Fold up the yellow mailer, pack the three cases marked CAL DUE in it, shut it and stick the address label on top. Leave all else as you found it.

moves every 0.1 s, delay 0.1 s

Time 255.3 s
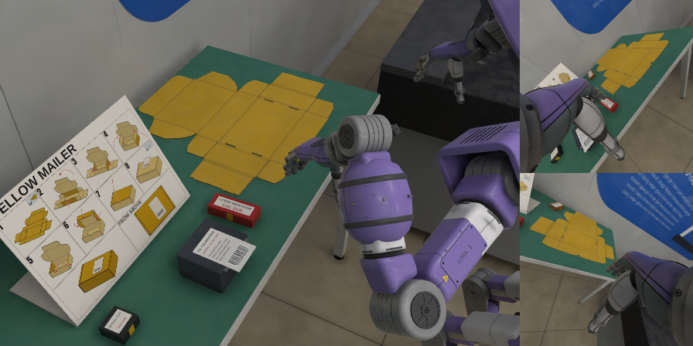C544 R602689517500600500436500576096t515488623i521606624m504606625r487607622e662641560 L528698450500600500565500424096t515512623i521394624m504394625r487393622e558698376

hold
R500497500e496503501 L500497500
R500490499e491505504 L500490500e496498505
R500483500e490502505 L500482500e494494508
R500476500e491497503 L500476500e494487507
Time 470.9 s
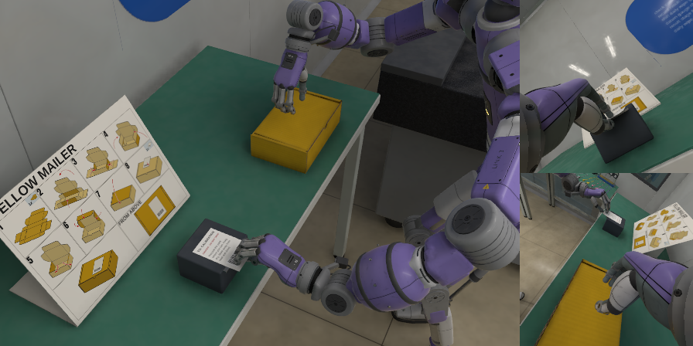C544 R522720546515599506445514418040t515519625i521575625m504574625r488575622e580704599 L491735434427557538551582473001t515463624i521448625m504447625r487450622e590680399

L497475502i499505498
L498469501t501493498r501503499
L500460500t501491497i499506498m501504498
L502456499t501490497e515477487
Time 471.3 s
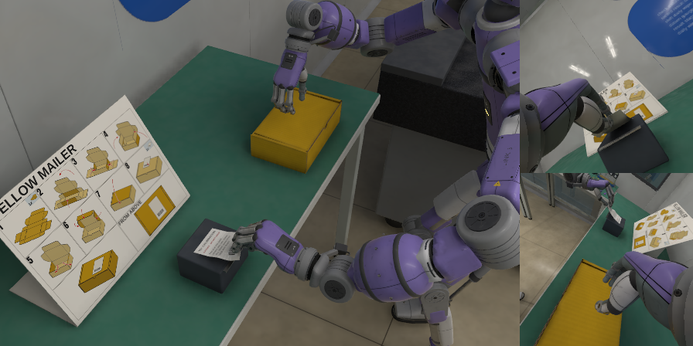C544 R522720546515599506445514418040t515519625i521575625m504574625r488575622e580704599 L490724434427558537551582473000t515461624i521449625m504449626r488453621e593675396

L504463499501497500500i500507498e515481489
L505475499501494501500t501488496i500508497m500504498
L506484498500490501500t501487495i499509496
L508491498500485501500t501486495i499509496m500505498
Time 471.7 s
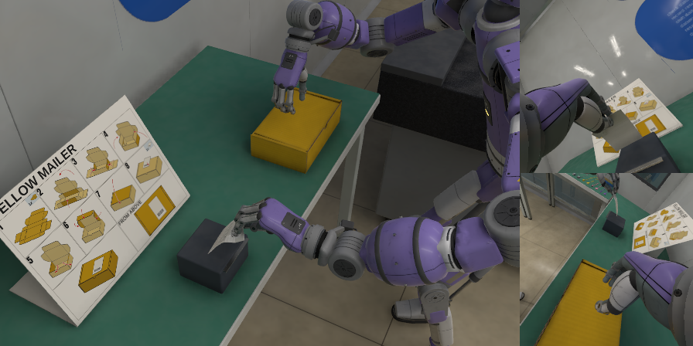C544 R522720546515599506445514418040t515519625i521575625m504574625r488575622e580704599 L491709434425557533552582477000t515460624i521449625m504449625r488453621e600667391

L506496501501483501500t502485494i499510496m500506497
L503500503500484501500t502484494
L505501510499489500500t502483493i498511495
L509501517500494500500t502481493i498512495m501506497r500501499
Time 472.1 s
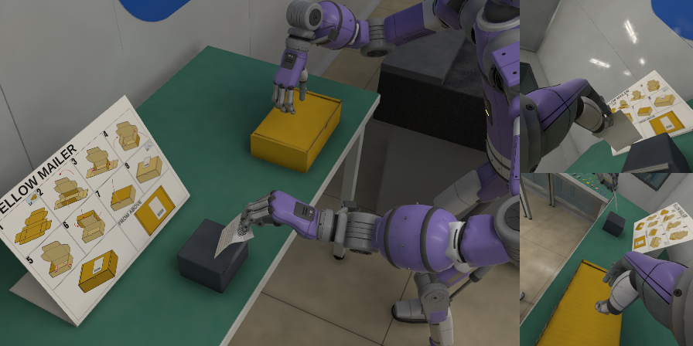C544 R522720546515599506445514418040t515519625i521575625m504574625r488575622e580704599 L494707434418556515555583490000t515460624i522450625m503449625r488453621e603668390

L516501528500495500500t502480492m501507497
L522501539500494500500t503479491i500513494
L524500545500494500500t503479491i499515493m501508496
L525500548500495500500t503478490e480513511
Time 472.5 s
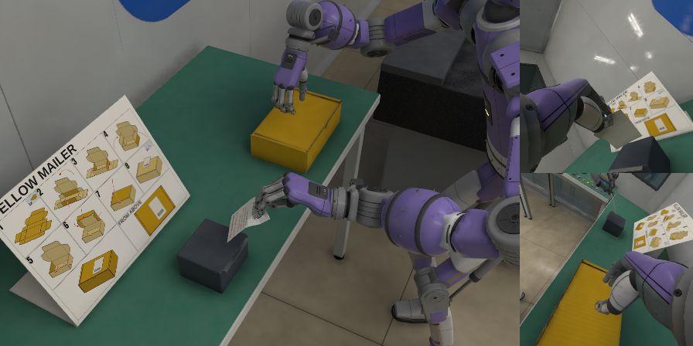C544 R522720546515599506445514418040t515519625i521575625m504574625r488575622e580704599 L502708448418556508556583495000t516460624i523450625m504449626r488454620e602670391

L524500545499495500500t502476489m501509495
L523500543499495500500t503476489i497516493
L517500531500496500500t503475488i498516492m500510495
L511500521500497500500t503474487i497517491
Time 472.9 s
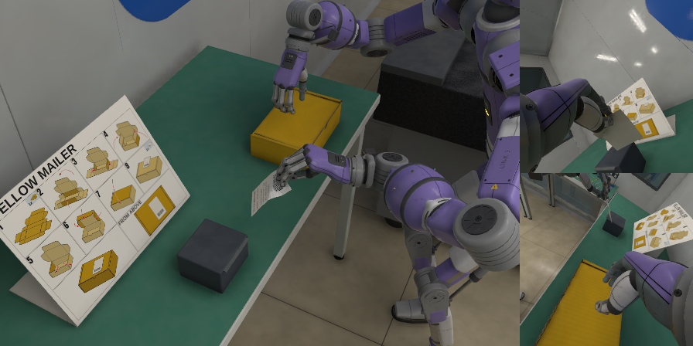C544 R522720546515599506445514418040t515519625i521575625m504574625r488575622e580704599 L512708467417556501556583499000t516459624i522450625m505449626r488454620e592677397

L506500511
Lt504472486i499519490m501510494r500501500
hold
Lt504471485i497520490m502511494
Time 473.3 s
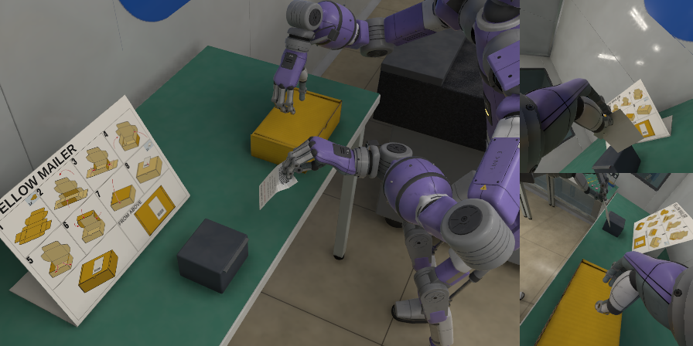C544 R522720546515599506445514418040t515519625i521575625m504574625r488575622e580704599 L514708470417556499556583500000t515459623i521450625m503450626r488454620e589681401

Lt505470484r500501499
Lt505469483i498521489
L499500500
Lt504468483i497522488m499512493
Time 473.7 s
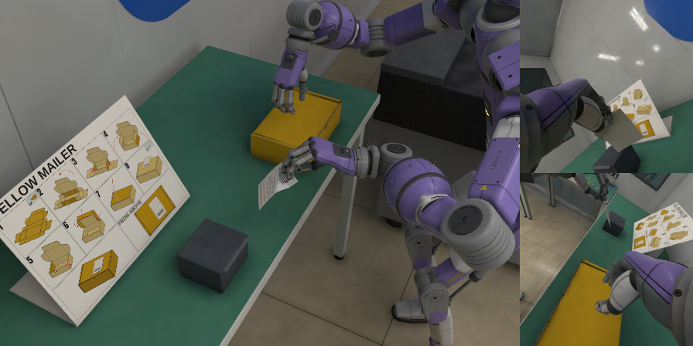C544 R522720546515599506445514418040t515519625i521575625m504574625r488575622e580704599 L514708470417556499556583500000t516458623i522449625m506449626r488455619e589681401

hold
hold
B500500496
B499501485
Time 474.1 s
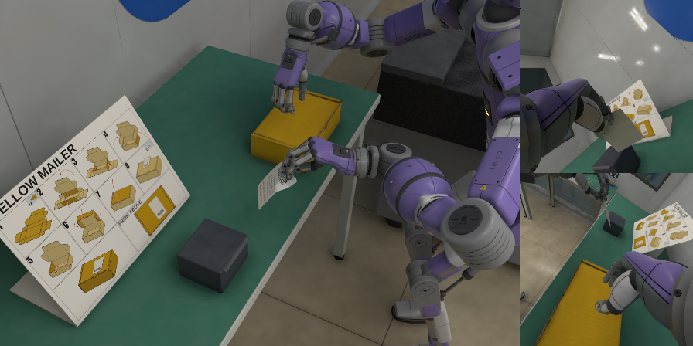C544 R522720546515599506445514418040t515519625i521575625m504574625r488575622e580704599 L514708471417556499556583500000t516459623i521450625m507449626r488455619e589681401

B498502470
B497503456
B496504444
B496505436
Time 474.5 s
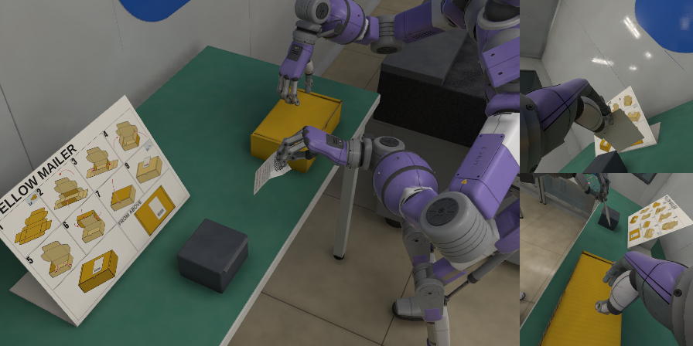C544 R527720557516599505437514424040t515519625i521575625m504574625r488575622e588704603 L511708483418556508556583494000t516459623i521450625m507449626r488455619e581681405

B495505431
B495505429
B496505433
B496505439
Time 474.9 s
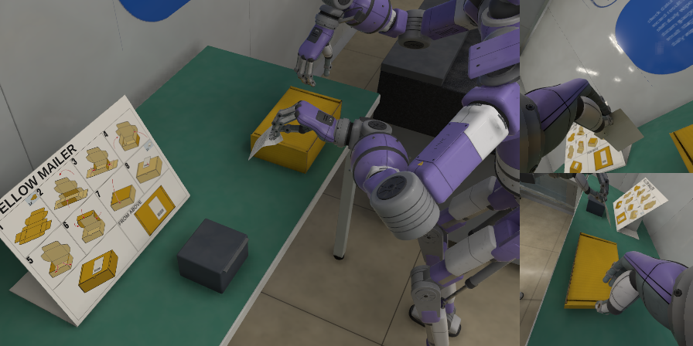C544 R541720578516599501422514439040t515519625i521575625m504574625r488575622e610704610 L510708509421556525553583482000t516459623i521450625m507449626r488455619e562681417

B497504450
B497503460
B498501474
B499500489
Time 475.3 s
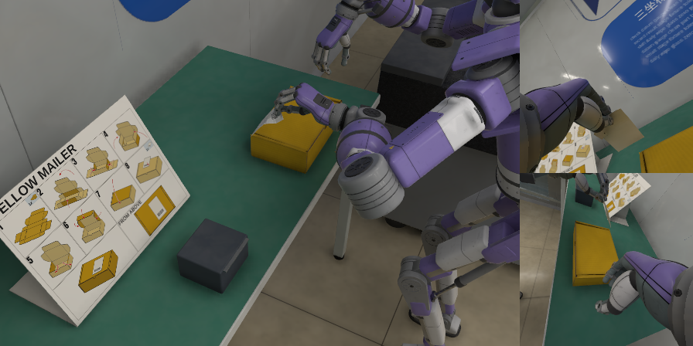C544 R553720590516599499414514451040t515519625i521574625m504574625r488575622e627704612 L512708526426556536550583475000t516459623i521450625m507449626r488455619e549681430

hold
Lt504469483m498513492
hold
hold
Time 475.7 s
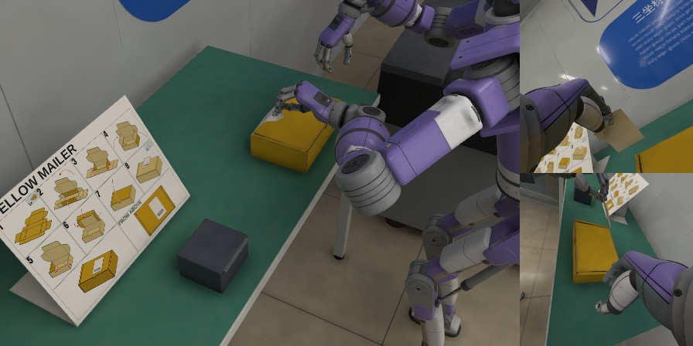C544 R554720591516599499414514451040t515519625i521574625m504574625r488575622e630704613 L512708527426556537550583474000t516459623i521450625m506450626r488455619e548681431

hold
L504501507
L509502516
L515503528
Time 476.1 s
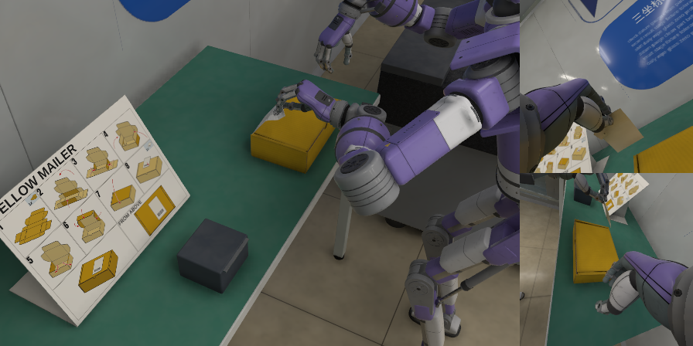C544 R554720591516599499414514451040t515519625i521574625m504574625r488575622e629704613 L514708530426556537550583475000t516459623i521450625m505450626r488455619e547682432

L520504537
L522505541e493522545
L522506540501501501500e496520545
L516510529e501517534
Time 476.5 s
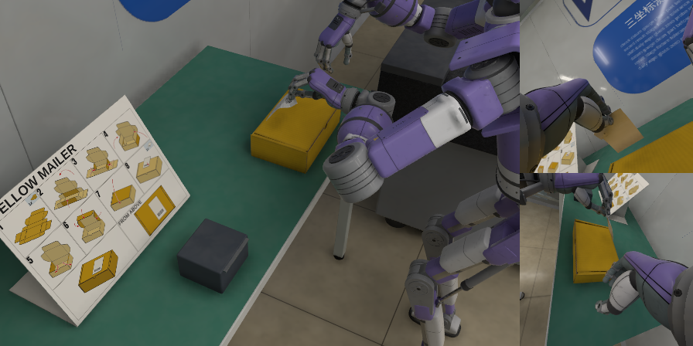C544 R554720591516599499414514451040t515519625i521574625m504574625r488575622e630704613 L522710546426556537550583475000t516459623i521450625m505450626r488455619e544691449

R499500499 L511516518501500502500e504515521
R494501495500499500500 L507519508501500503500e506512511
R487503490 L505520500502500503500e507511503
R477505482500498500500 L507519496503501504500e507511500
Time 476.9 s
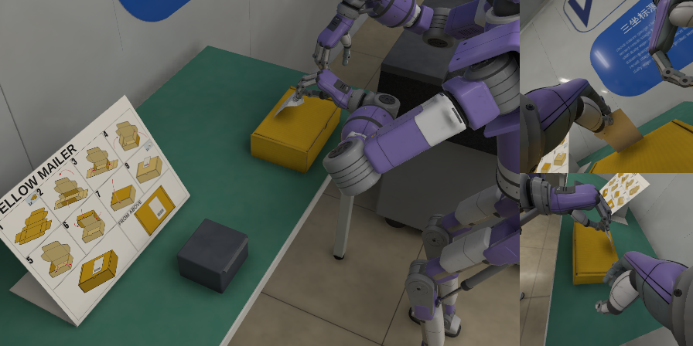C544 R552720589516599499414514451040t515519625i521574625m504574625r488575622e628704612 L527717553424553538547585476000t516459623i521450625m505450625r488455619e546698459

R469507476500496500500 L510515494503501505500e508511499
R464508473500496500500 L510514494503500506500e508510501
R463508471500496501500 L510515495503500507500
R465508470501496501500 L508515496503500506500
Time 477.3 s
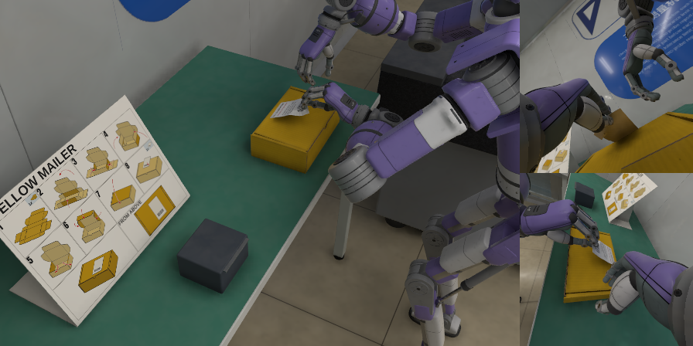C544 R538724579517599500417514446040t515519625i521574625m504574625r488575622e616703605 L531723551420544541539590480000t516459623i521450625m505450625r488455619e549702459

R469507469501497501500 L506512497503500505500
R476506470 L503507498502500503500
R483506471
R487507474
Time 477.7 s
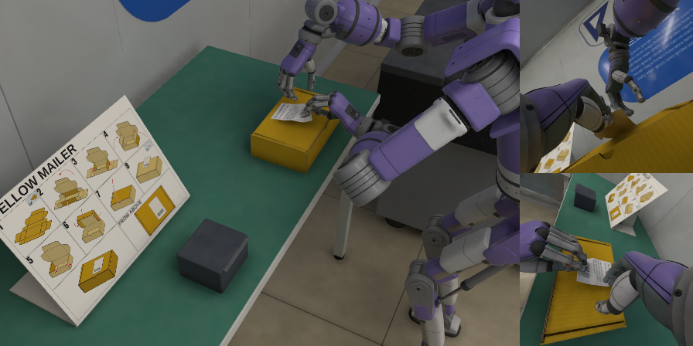C544 R526727566517599501419514443040t515519625i521574625m504574625r488575622e604701596 L533727549418537542533593483000t516459623i521450625m505450625r488455619e552706460

R490509479
R494511488
R499513496
R501514499
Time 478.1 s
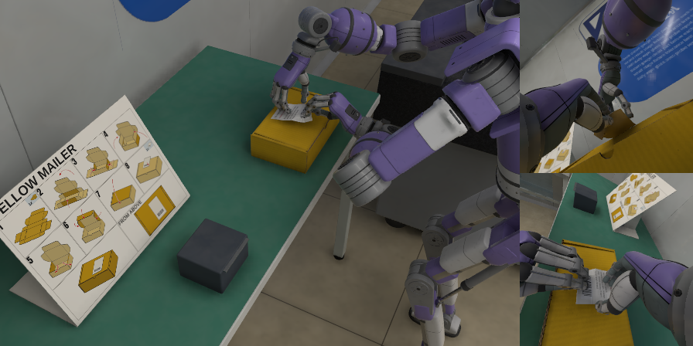C544 R522731558516599501419514443040t515519625i521574625m504574625r488575622e601702590 L533727549418538542534593483000t516459623i521450625m505450625r488455619e552706460

R501513500
L500500500500500501500
R502508501m499502501
Ri501501501r499501500
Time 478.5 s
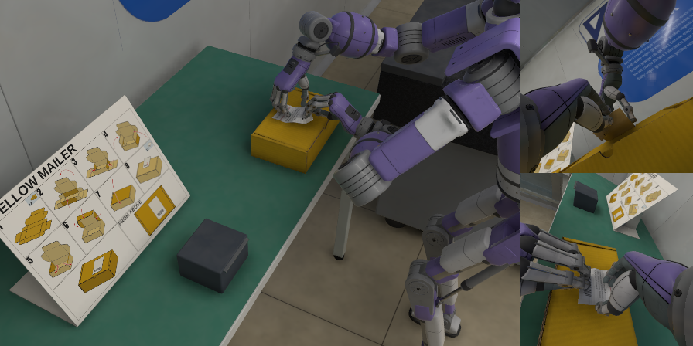C544 R522733558515599501419513443040t514518624i521574625m505573624r488574622e602703590 L533727549417537542533593483000t516459623i521450625m505450625r488455619e552706460

Rt501502500m499503502
R502508501500500498500t501503500 Lt503476489i498517492m500509495
Lt501492497i499506498m500503499
Ri500502501m500504502 L499500501t500501500i500499500m500499500
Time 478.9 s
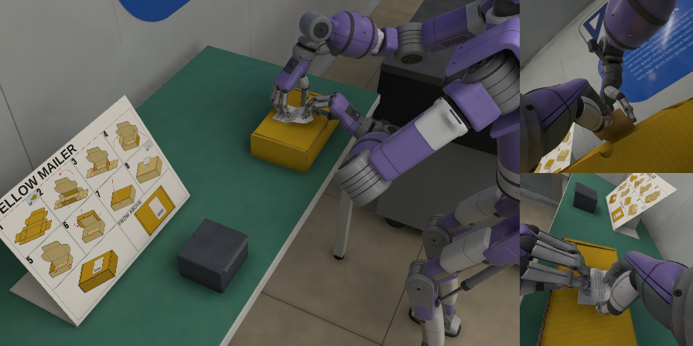C544 R522733558515599500419512443040t514518625i521573625m504573624r487575622e602703590 L533727549417537542533593483000t516459623i521449625m506449626r488455619e552706460

L499501501t500501500i500499500r500498500
Rt502504499m500505502 L500502500t500502500i500498500m500498500r500497500
Ri501503500 L500502500t500502500i500498500m500498500r500496500
Rt500499500 L500502500t500505500i500493500m500493500r499492501
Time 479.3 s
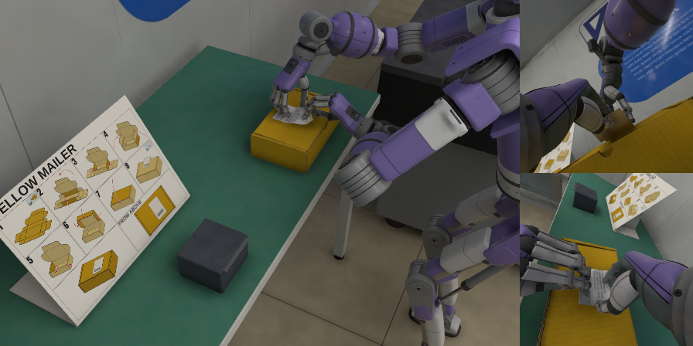C544 R522733558515599500418512443036t516521624i521573626m504573624r487575622e602703590 L533728549417537542533593483000t516462624i521447626m506448626r488453619e552706460

Rm500506503 L501502499t500511500i500489500m499489500r499486502
Ri500503500r501500500 L503501498t500512500r500487502
R502508501m499507503 L505500497t499511500m499494500r500490501
L505500497r500495501
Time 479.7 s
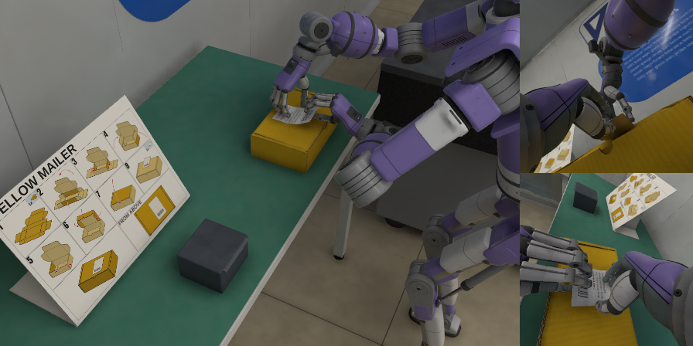C544 R522733558514599500418512443039t515520624i522575625m504572624r488575622e602704590 L534728549417537542533593483022t516473624i521437626m505437626r488439621e552707460

Rm499508503 L506500497
Ri500501500 L507500497t499499500
Rm500510504 L508499496t499497500
Ri499501501r499500500 L509499496500500499500t499496500
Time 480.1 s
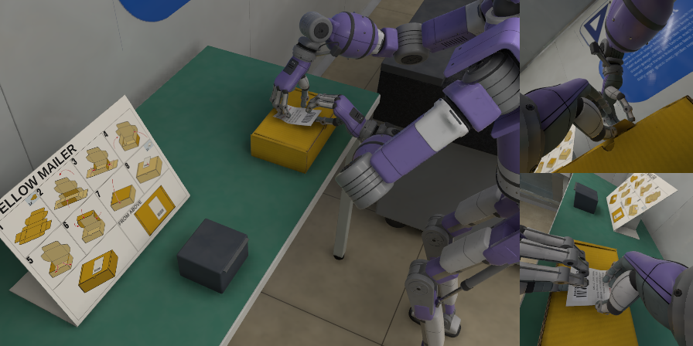C544 R522733558515599500419512443038t515520624i521575625m504571624r488575622e602704590 L535728548417537542532593483028t515479625i521436626m505436626r488436622e553707460

Rm499511504 L510499496t499495499
Rm499512503 L511499495t499495499
Ri500501500m498513503 L516499491499500497500t500494499e509506489
Ri500501500m499513503 L520497488498500495500e510507485
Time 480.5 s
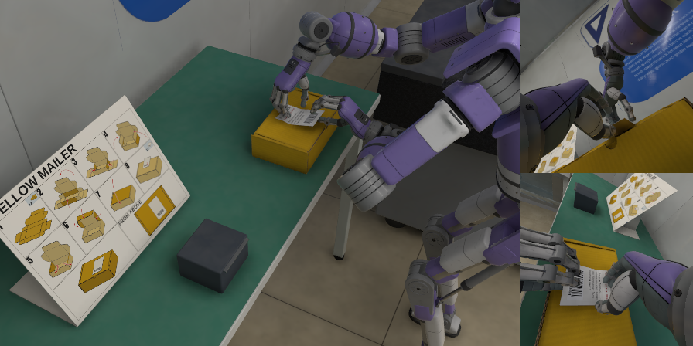C544 R522733558515599500419512443039t515520624i521574626m504572625r487575622e602704590 L539728546417537542533593483024t514475625i521436626m505436626r488436622e554708459

Rm499513504 L517497488498500496500
L511498491498500497500e507504490
L506500496m499500499
Rm499513504
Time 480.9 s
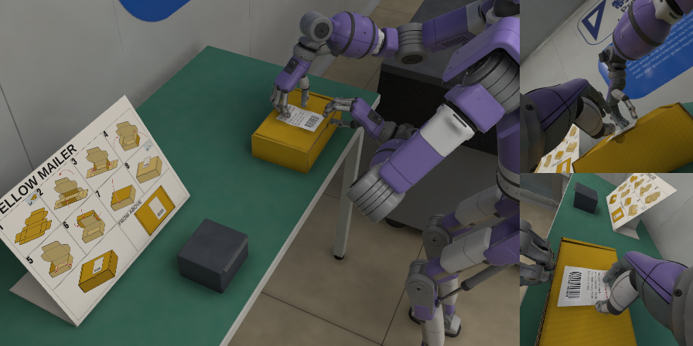C544 R522733558514599500419512443039t515520624i521575626m504573625r487575622e602704590 L546727541420543541539590480021t515471624i521436626m505436626r488436622e558710453

Ri500499500 L499501500
Ri500499499m499514503
Rm499514504
hold
